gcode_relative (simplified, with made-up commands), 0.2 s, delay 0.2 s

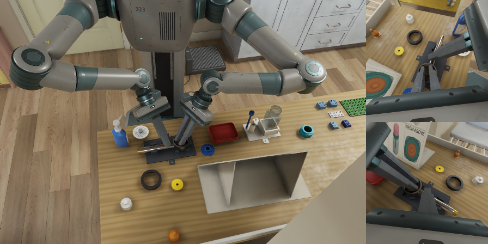R 513 52 49, 56 40 -72, 58 -81 0, 0. L 503 103 56, 35 -39 -85, -75 -66 0, 14. Camera 1078 101 933, -60 1 -80, -1 100 2

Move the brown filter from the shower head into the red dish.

T2 G91 G1 X0.2 Y0.0 Z4.3 A0.0 B0.0 C0.0 S0.0
